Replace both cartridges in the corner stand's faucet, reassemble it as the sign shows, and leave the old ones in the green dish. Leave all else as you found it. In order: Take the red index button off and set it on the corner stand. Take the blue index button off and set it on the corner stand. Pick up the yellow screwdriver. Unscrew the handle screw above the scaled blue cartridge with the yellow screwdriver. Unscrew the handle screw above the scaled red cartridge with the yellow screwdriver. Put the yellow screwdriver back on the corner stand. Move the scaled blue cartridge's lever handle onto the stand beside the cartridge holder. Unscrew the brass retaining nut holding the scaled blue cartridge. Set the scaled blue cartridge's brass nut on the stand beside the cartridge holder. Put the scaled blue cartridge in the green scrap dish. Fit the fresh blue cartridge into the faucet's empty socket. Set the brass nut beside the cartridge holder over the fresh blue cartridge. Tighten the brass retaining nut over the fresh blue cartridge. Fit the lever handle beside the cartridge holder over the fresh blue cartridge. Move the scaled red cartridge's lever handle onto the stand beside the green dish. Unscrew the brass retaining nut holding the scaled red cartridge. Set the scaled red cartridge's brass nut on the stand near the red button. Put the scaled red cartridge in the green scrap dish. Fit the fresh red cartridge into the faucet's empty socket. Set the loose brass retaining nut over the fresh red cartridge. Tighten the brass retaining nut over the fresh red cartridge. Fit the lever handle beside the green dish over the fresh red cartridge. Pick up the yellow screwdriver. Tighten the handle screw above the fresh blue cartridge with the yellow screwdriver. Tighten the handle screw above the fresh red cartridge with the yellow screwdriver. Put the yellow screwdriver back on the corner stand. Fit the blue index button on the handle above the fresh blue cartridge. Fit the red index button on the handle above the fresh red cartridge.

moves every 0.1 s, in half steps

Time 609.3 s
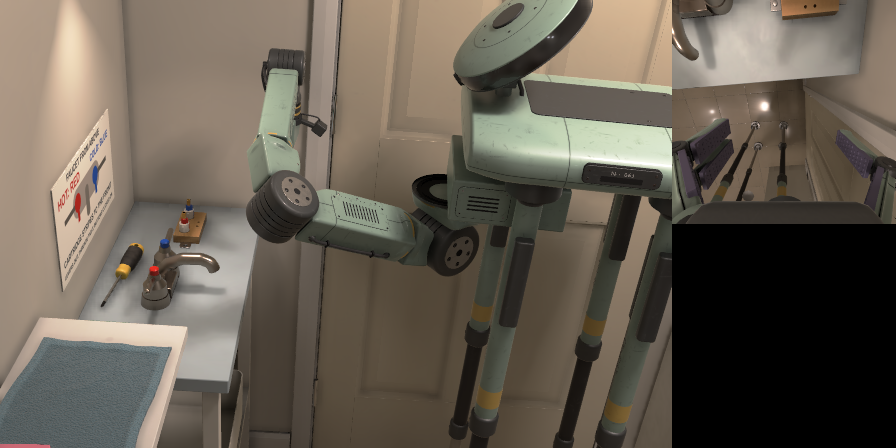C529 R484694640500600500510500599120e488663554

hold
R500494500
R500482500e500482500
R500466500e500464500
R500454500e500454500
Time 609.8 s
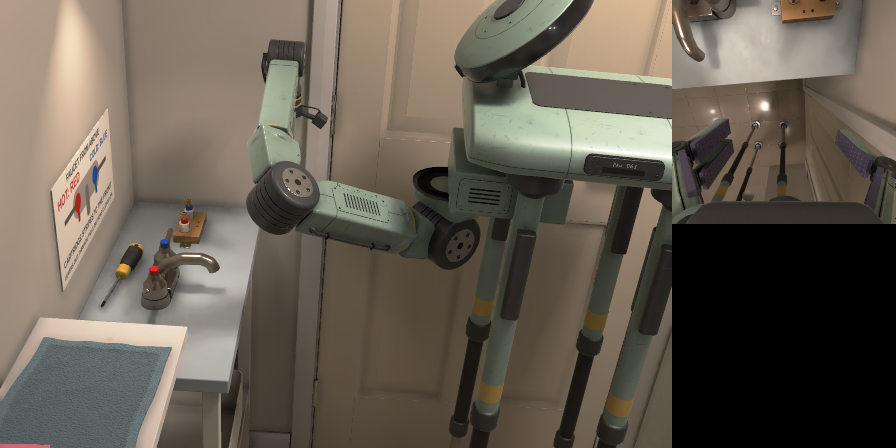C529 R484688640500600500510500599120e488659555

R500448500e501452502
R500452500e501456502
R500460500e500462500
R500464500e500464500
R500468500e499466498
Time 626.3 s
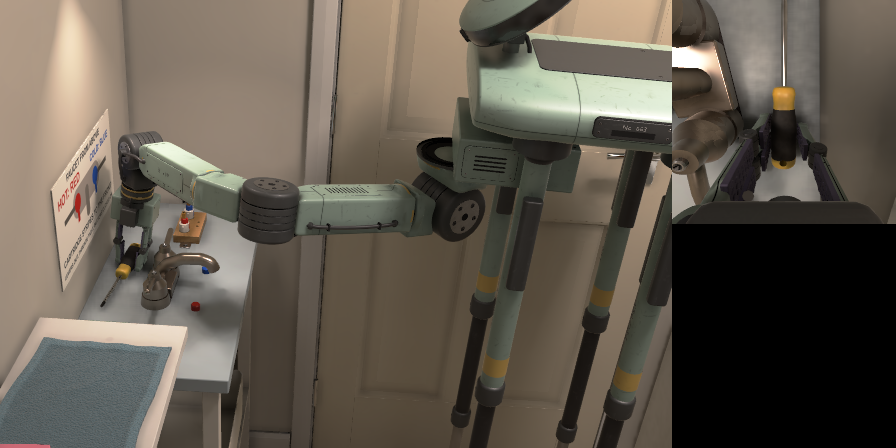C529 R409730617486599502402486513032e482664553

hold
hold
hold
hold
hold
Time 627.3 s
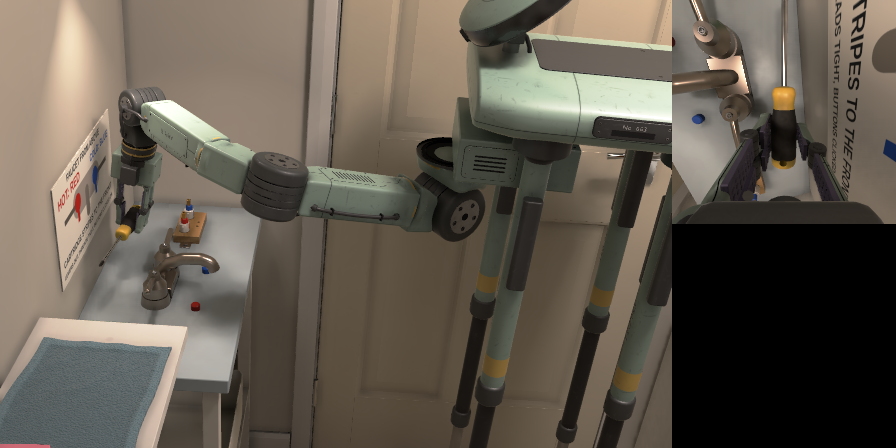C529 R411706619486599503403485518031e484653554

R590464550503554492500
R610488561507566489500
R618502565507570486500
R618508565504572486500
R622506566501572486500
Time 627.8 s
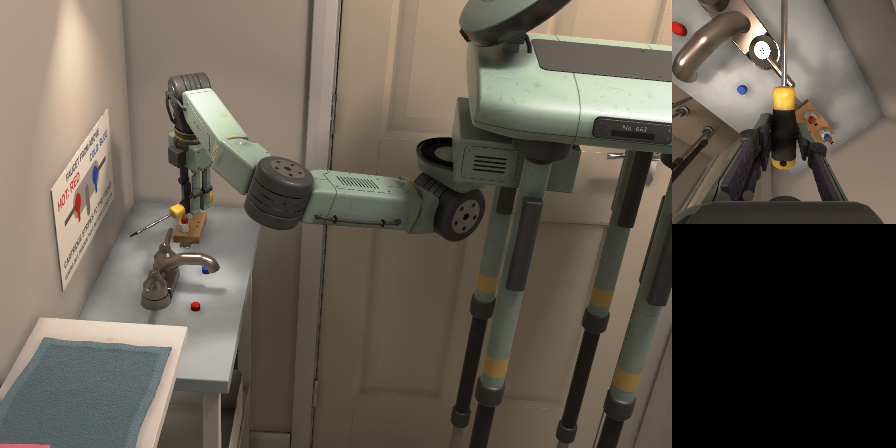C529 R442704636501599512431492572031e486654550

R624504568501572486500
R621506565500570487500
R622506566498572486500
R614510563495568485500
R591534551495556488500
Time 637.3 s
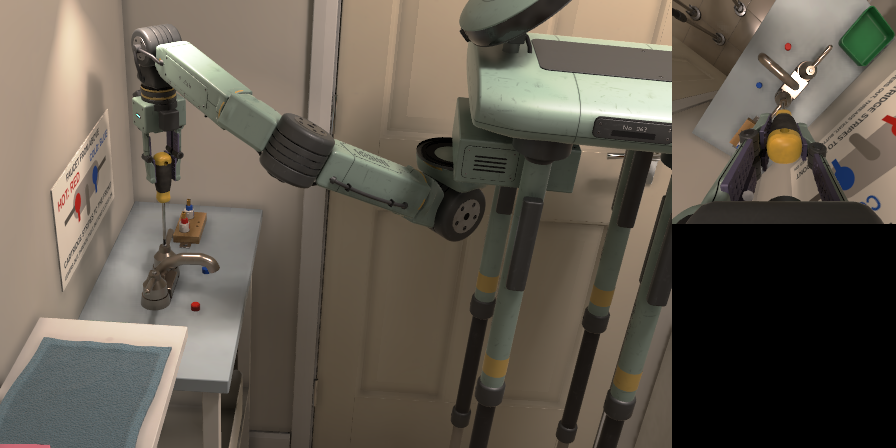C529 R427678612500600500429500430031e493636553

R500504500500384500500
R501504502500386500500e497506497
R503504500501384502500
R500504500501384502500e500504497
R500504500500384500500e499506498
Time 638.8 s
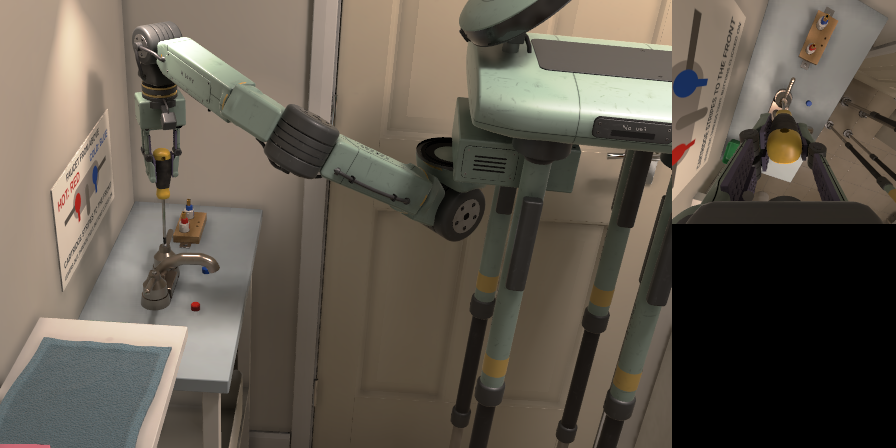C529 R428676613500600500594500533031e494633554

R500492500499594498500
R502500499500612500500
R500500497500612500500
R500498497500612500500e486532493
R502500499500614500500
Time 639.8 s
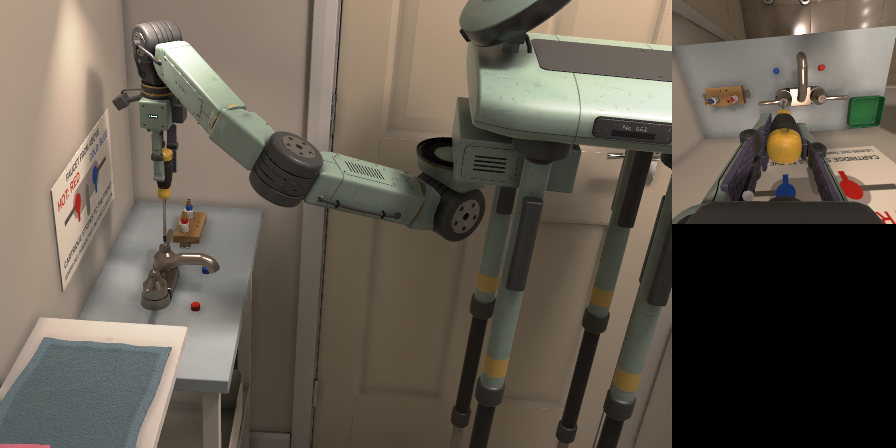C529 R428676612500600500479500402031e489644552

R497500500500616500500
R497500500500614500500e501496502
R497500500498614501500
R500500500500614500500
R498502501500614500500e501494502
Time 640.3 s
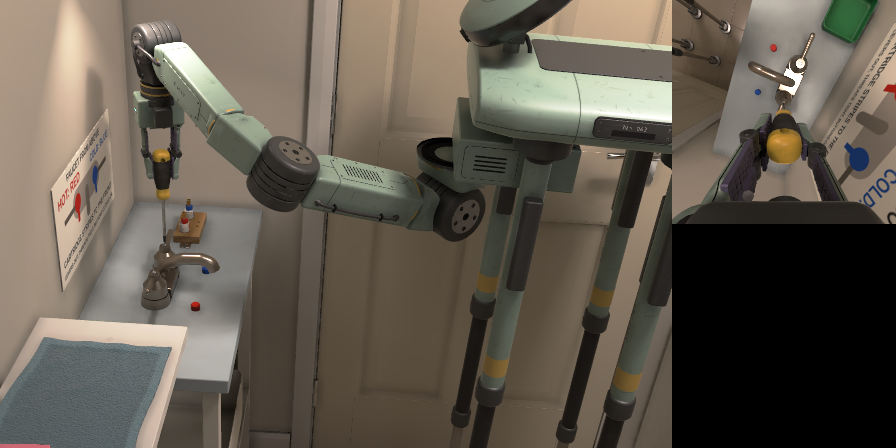C529 R427676612500600500404500473031e488647553

R498500501500612500500
R501498502500612500500
R500500503500614500500e501496502
R498500501500614500500
R501498502500612500500
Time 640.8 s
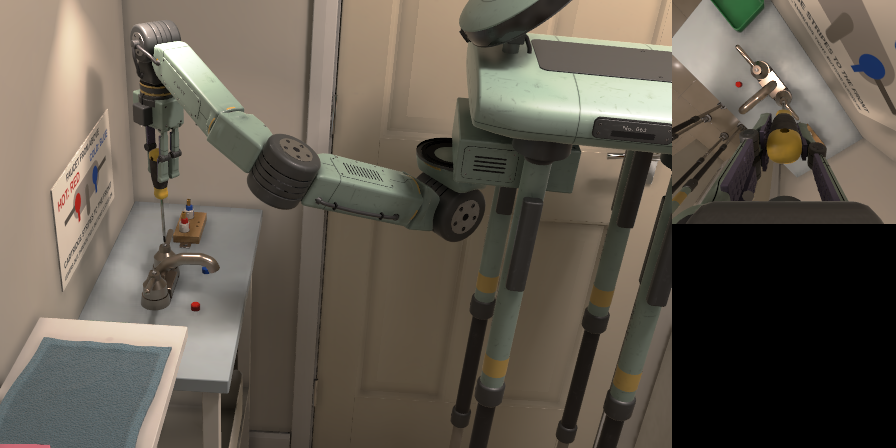C529 R427676612500600500431500572031e488646553

R501502502500604500500e502496499
R498508501498564501500e509482498
R500512500500524500500e505492496
hold
R500504500
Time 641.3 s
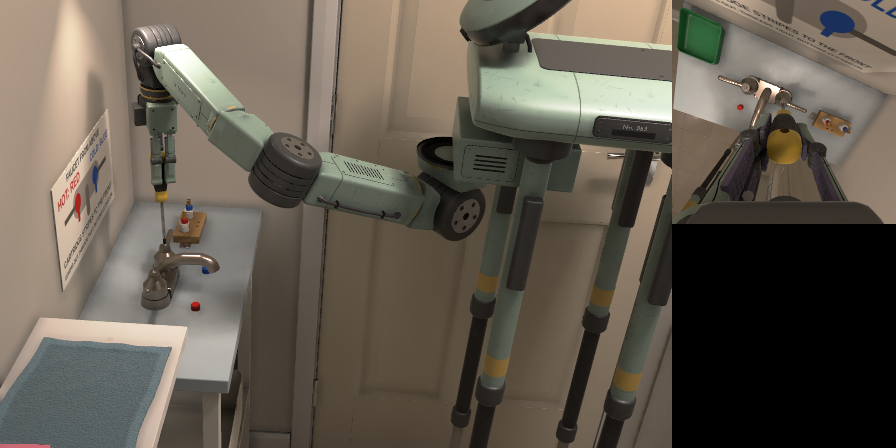C529 R427678612500600500464500593031e488645552

hold
hold
R499504498500452500500
R499504498500402500500
R499504498500384500500
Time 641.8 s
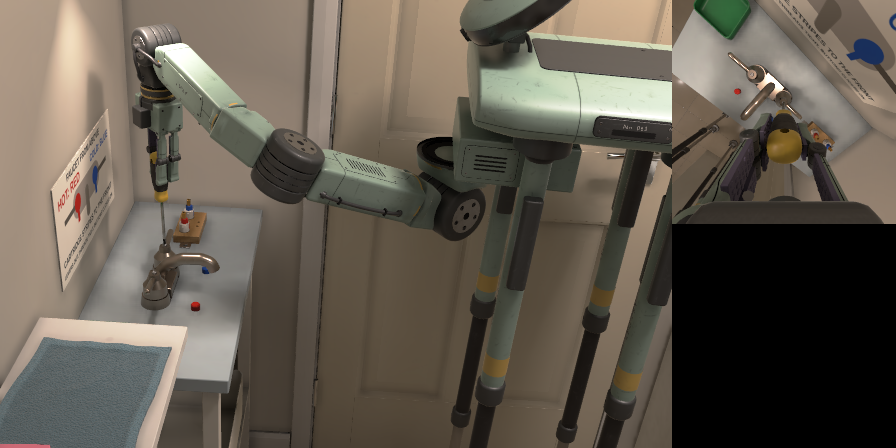C529 R427678612499600500427500568031e489643552

R499504498500386500500
R500504497500382500500
R502504499500382500500
R502504499500382500500
R502504499500382500500e504492502
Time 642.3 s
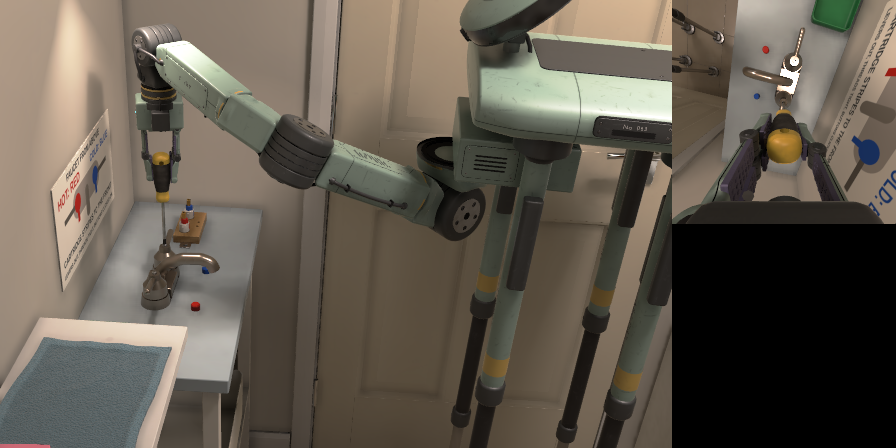C529 R427678612499600500406499467031e492637553

R502504499502384499500
R500504500502382499500e499506498
R500504500500382500500
R501504502500384500500e499504498
R502504499500382500500e499506496
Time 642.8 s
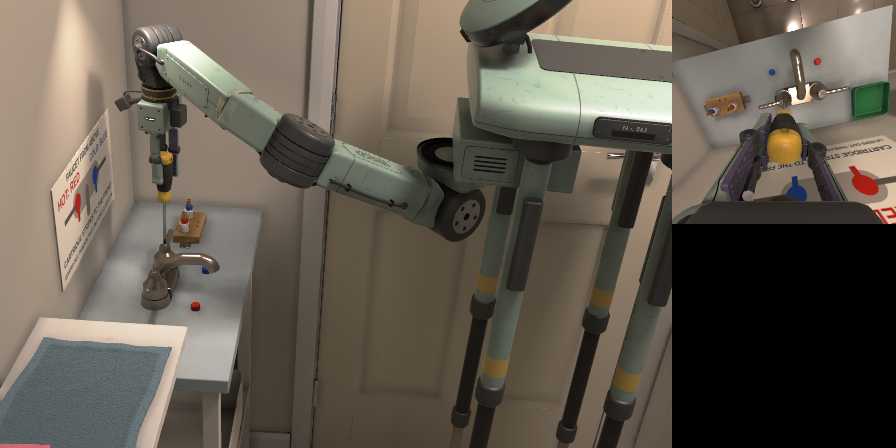C529 R428678612500600499486499401031e493636553

R500504500500384500500e497508497
R500504500500382500500e499504498
R501504502500384500500e502500499
R501504502500386500500e499504498
R500504503500386500500
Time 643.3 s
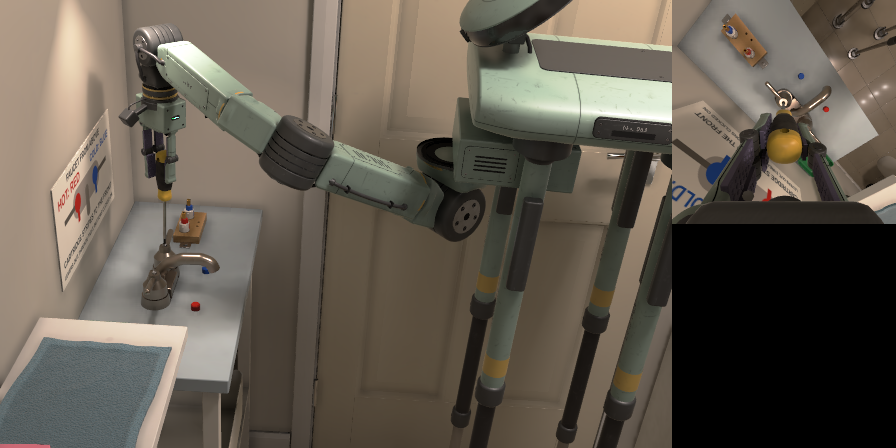C529 R428678612500600500582500442031e492637552

R498504501500384500500e497504500
R498504501500384500500
R498504501500384500500
R498502501500392500500e510480505
R500496500500440500500
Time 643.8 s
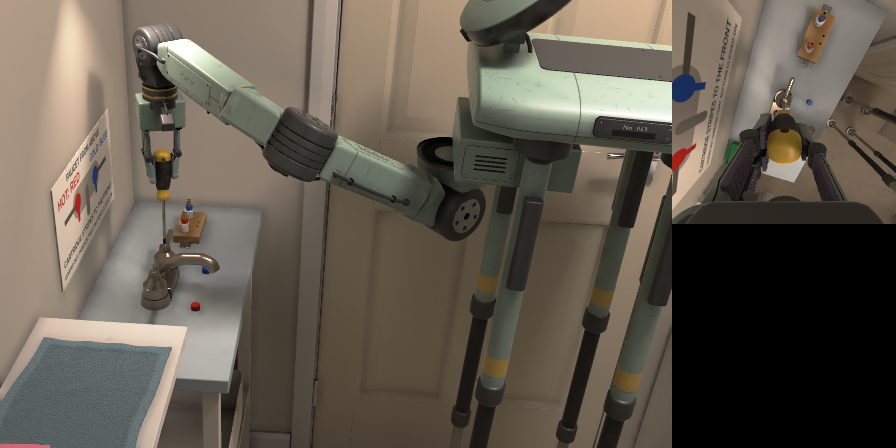C529 R428678613500600500592500539031e494634553

R500488500500494500500
R502486499500552500500
R502492499500594500500
R499498498500610500500
R500500500499610498500
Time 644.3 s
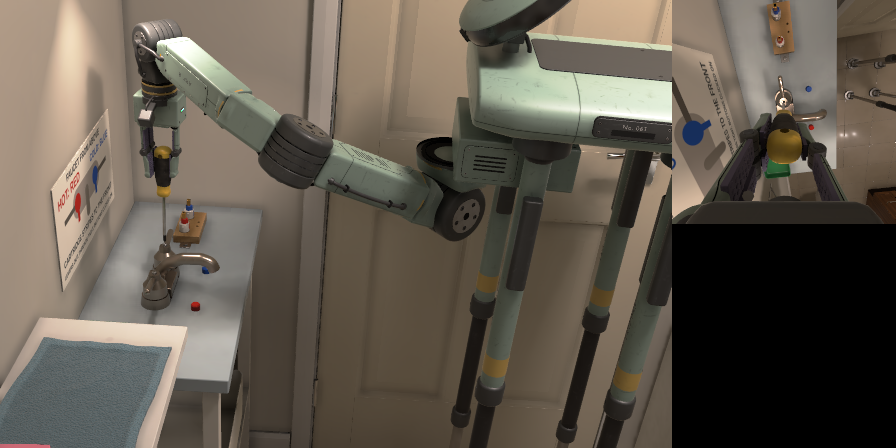C529 R428676612500600500596500473031e492637553

R502500499500614500500
R502500499500614500500
R500500497500614500500
R499502498500612500500
R497500500500612500500
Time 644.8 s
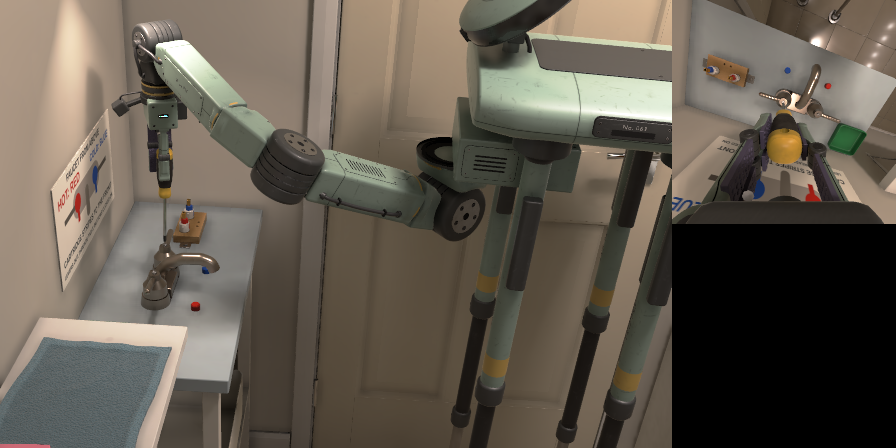C529 R428676612500600500521500402031e489643552

R497500500500612500500
R499500498500612500500
R499502498500612500500e500500500
R498500501500614500500e504490502
R498498501500614500500
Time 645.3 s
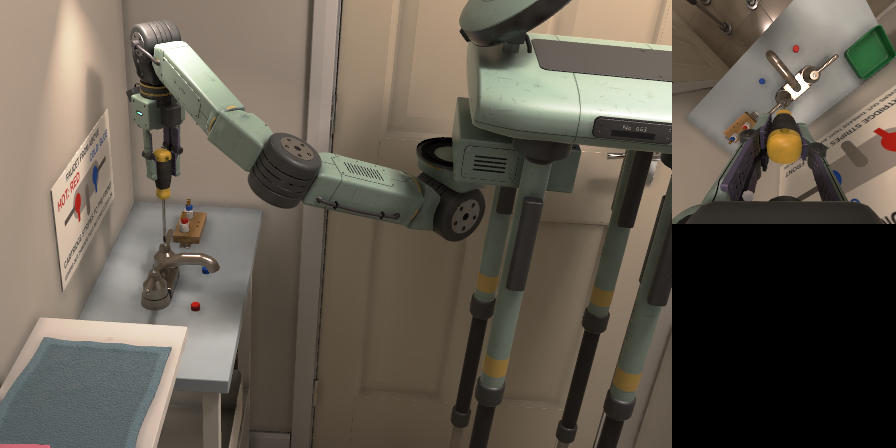C529 R427676612500600500424500435031e488645553

R498500501500616500500e498504501
R498502501500614500500e503494500
R500498500500612500500
R500498500500612500500e497506500
R498502501500614500500e501494502
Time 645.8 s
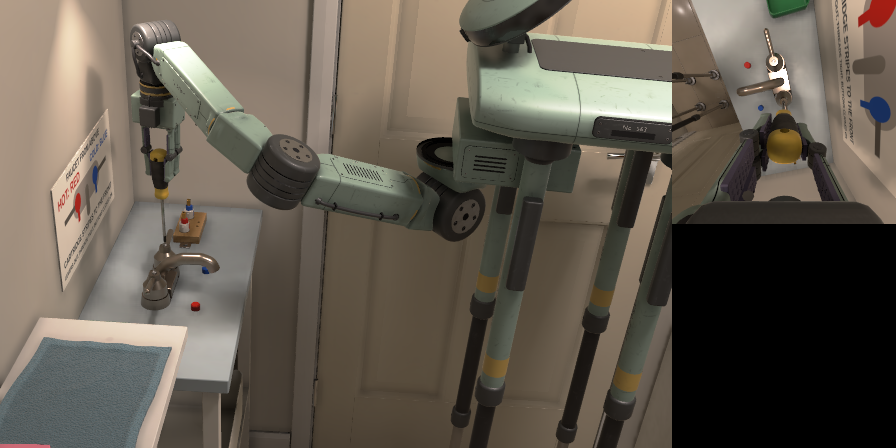C529 R427676612500600500407500536031e488646553

R500500503500616500500
R501498502500614500500
R501502502500608500500e503492500
R500508503500564500500
R501510502500522500500
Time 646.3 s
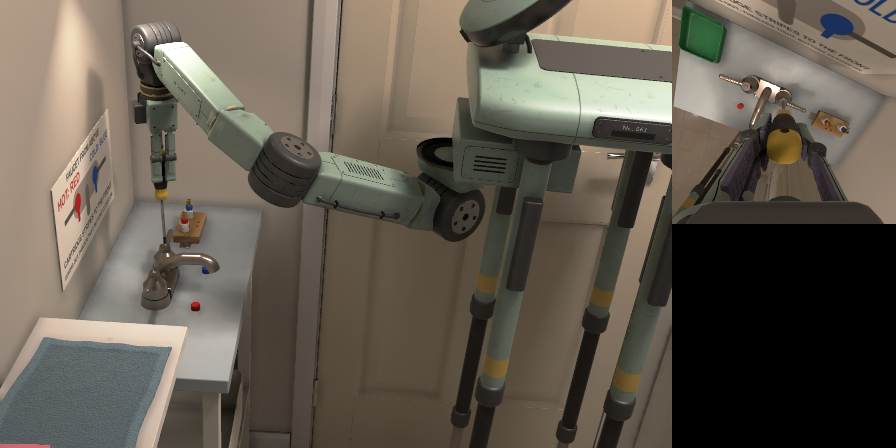C529 R427677613500600500464500593031e488645553

R500510500
hold
hold
R499504498500450500500
R499504498500402500500
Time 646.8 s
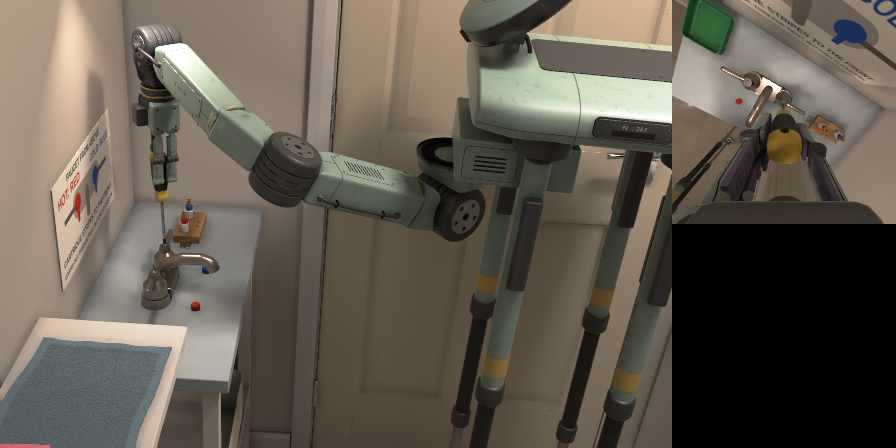C529 R427678613500600500442500582031e488645553

R500504497502384499500
R500504497502386499500
R500504497500382500500
R500504500500382500500
R500504500500384500500
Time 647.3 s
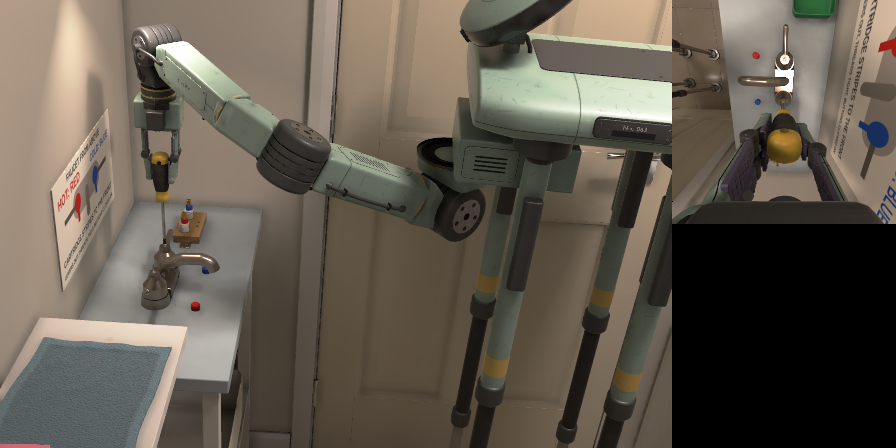C529 R427678612499600500401499487031e491639552

R502504499502382499500e506488500
R500504497502384499500
R502504499502386499500e500500497
R503504500500382500500e497506497
R501504502500382500500e500500500
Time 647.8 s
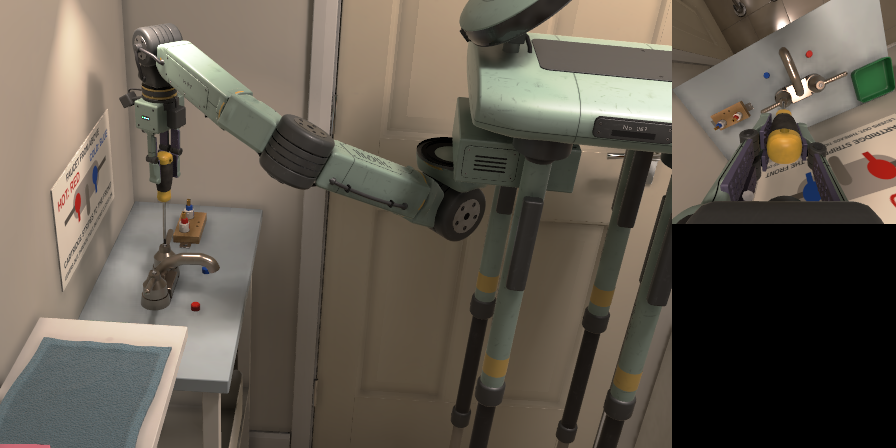C529 R428677612499600500466499406031e493637552

R500504500502384499500e499504498
R500504500502386499500e499504498
R501504502500384500500e497504500
R501504502500384500500
R501504502500384500500e497506500
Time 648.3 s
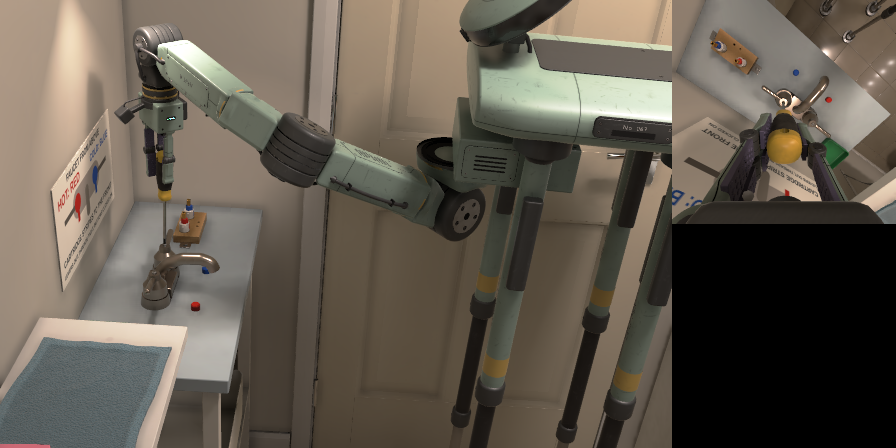C529 R428677612499600500567500426031e493636553

R500504503500382500500
R498504501502384499500e496506501
R498504501502384499500e496506498
R498504501500382500500
R498502501500392500500
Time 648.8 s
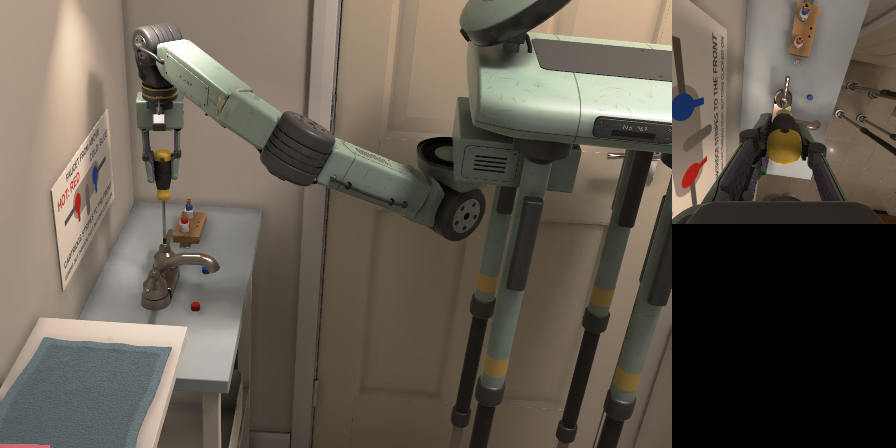C529 R428677613500600500597500525031e493636553

R500496500500438500500
R500488500500494500500
R500486500500552500500
R502492499500594500500
R502498499500612500500
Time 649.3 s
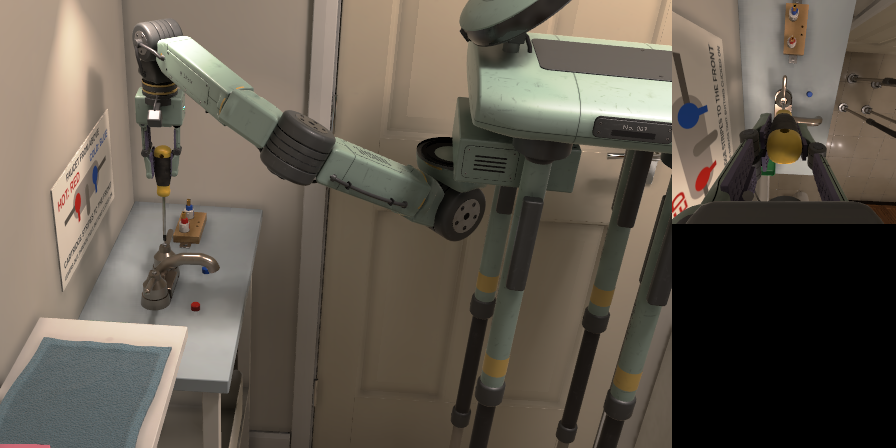C529 R428676612500600500600500493031e493635553

R502500499499612498500e485530497
R499500498499612498500
R499500498500614500500e493518498
R500500500500612500500
R499500498500614500500
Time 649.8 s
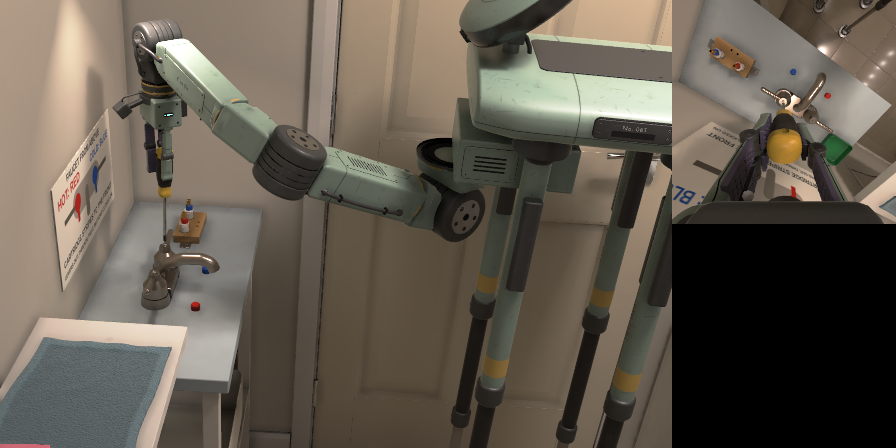C529 R428676612500600500541500409031e490642553

R499500498500614500500
R499502498500612500500
R500500500500614500500
R497500500500614500500e500500500
R497500500500614500500
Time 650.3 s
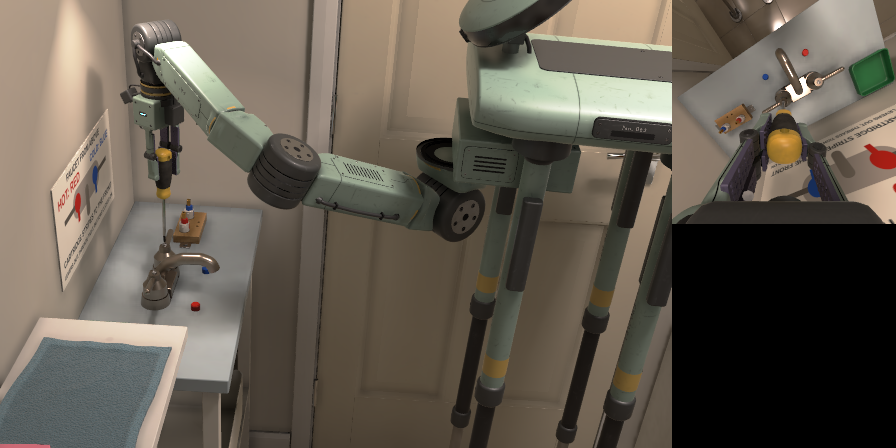C529 R427676612500600500440500420031e488646553

R500500500500612500500
R498502501500614500500e502498499
R498500501500616500500e504488502
R500498500500614500500
R498500501500612500500e498500501
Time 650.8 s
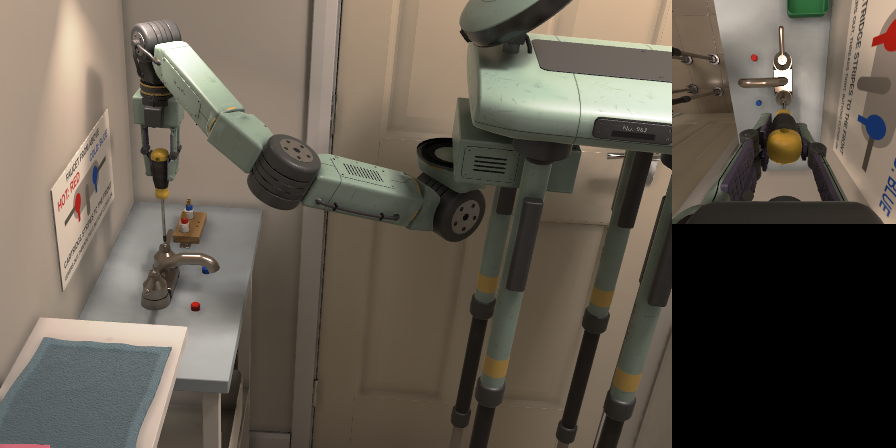C529 R427676612500600500401500515031e488646553

R498500501500612500500e501492502
R501498502500614500500
R501500502500616500500e498504501
R500502503500606500500e501492502
R501506502500566500500
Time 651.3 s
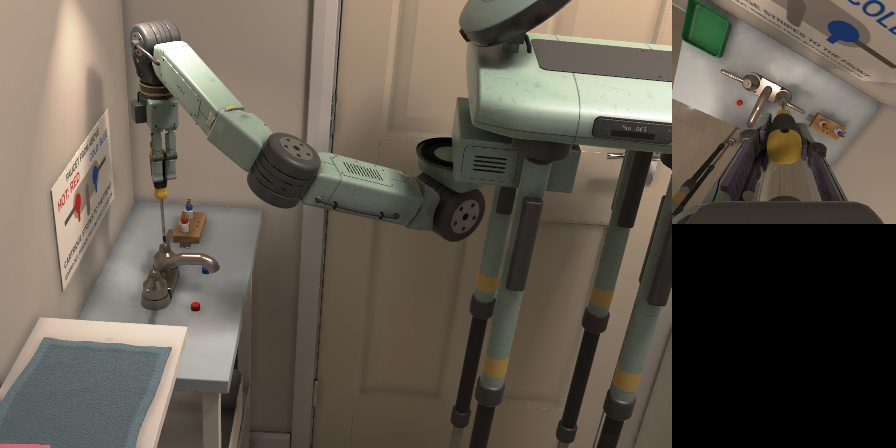C529 R427676613500600500461500592031e488645553

R500512500
R499512498
R500504500500500500500
hold
hold
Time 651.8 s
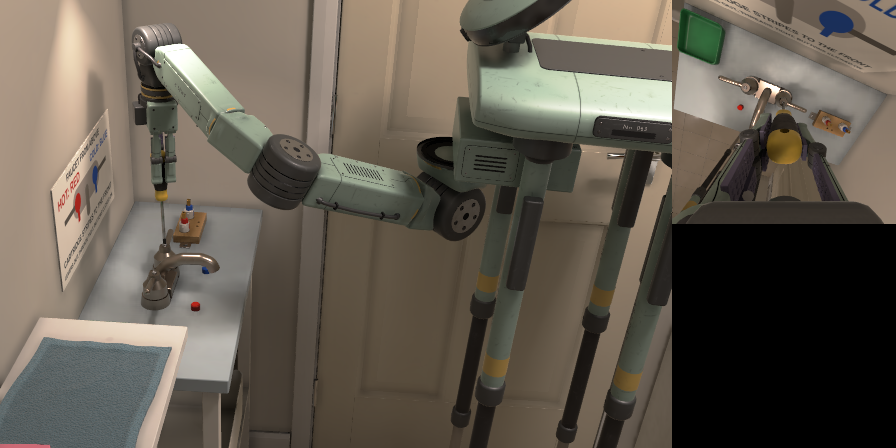C529 R427677613499600500465500594031e488646552

R499504498500452500500
R499504498500402500500
R499504498500382500500
R499504498500382500500
R500504497500382500500
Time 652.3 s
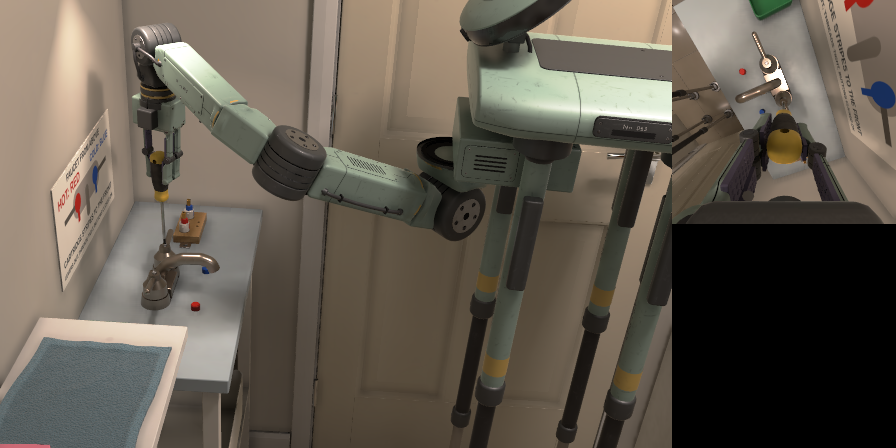C529 R427677612500600500405500531031e490642552

R500504497500384500500
R502504499500384500500e515470503
R502504499500384500500e510482502
R502504499500382500500e503496500
R500504500502382499500e502498499
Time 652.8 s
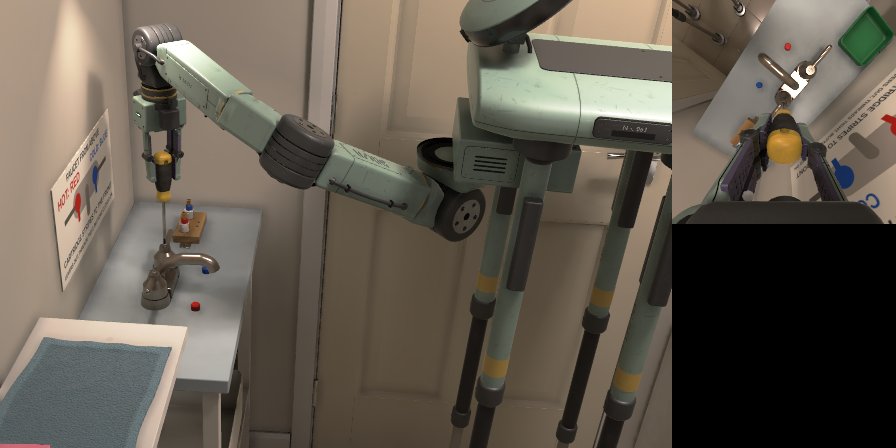C529 R427677612499600500428499430031e493637553

R500504500502382499500e499504498
R501504502500382500500
R501504502500384500500e500504497
R502504499500382500500
R500504500502382499500e497506497
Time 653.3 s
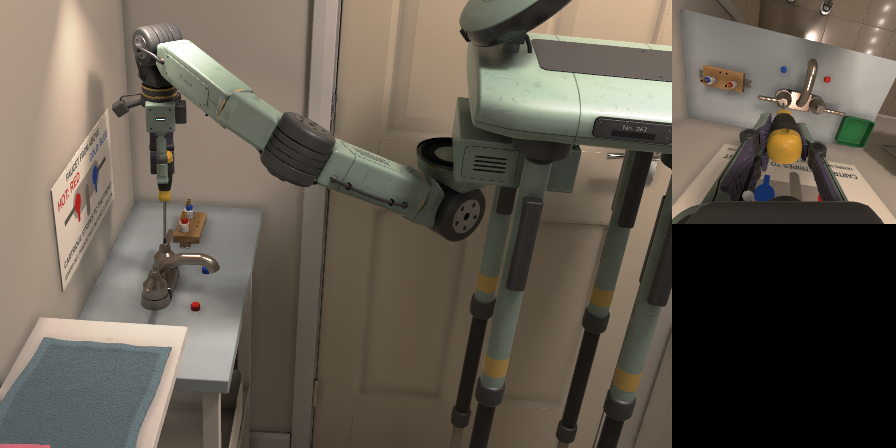C529 R428677612500600500529500404031e493636553

R501504502500382500500e497506497
R500504503500384500500e496510498
R500504503500386500500e499506498
R498504501500384500500e500502500
R498504501500384500500e500502500
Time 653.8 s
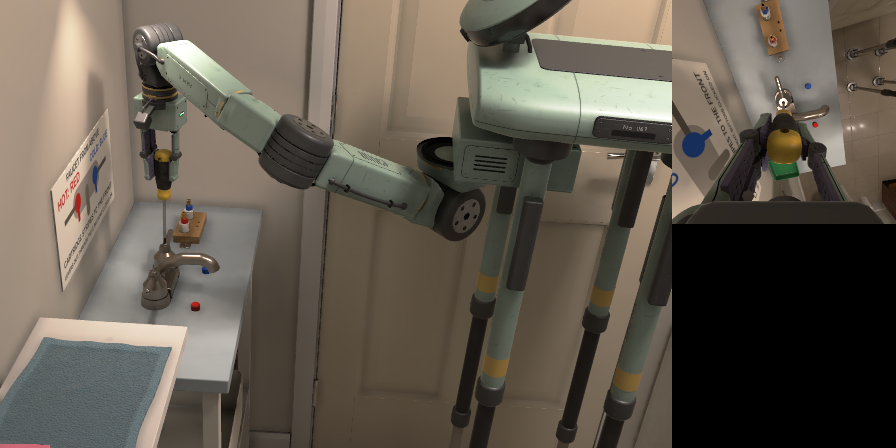C529 R428677613500600500599500483031e492637553

R498504501500386500500
R498502501500394500500
R500494500500436500500
R500488500500492500500
R500488500500548500500
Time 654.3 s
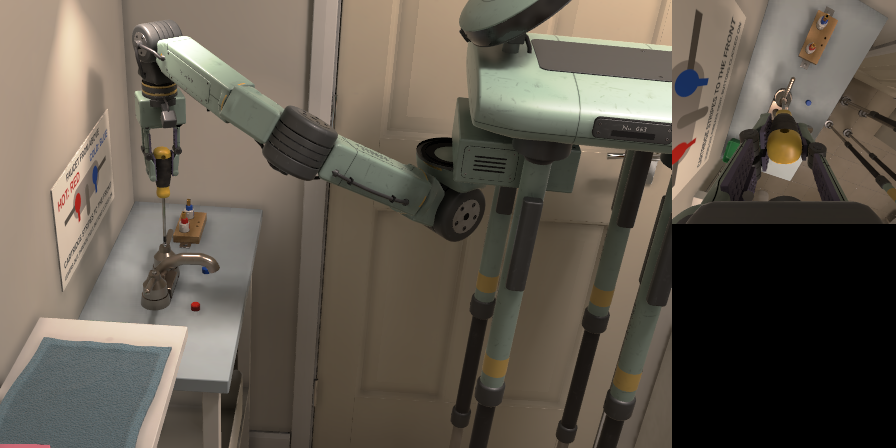C529 R428676613500600500594500533031e494634554

R500494500500586500500
R500500497500602500500e486530493
R502500499500604500500
R502500499500604500500
R500500500500604500500
